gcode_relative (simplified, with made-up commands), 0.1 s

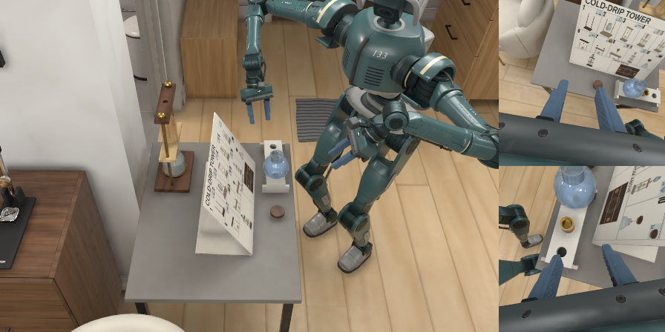R 383 -205 189, 18 48 -86, 98 -17 11, 56. L 477 249 424, 53 -37 -77, -57 -82 0, 39. Base. Camera 1264 866 1450, -41 -53 -74, -80 60 2

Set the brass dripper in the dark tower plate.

T1 G91 G1 X-4.2 Y12.4 Z-14.3 A1.2 B0.6 C-3.5 S55.9
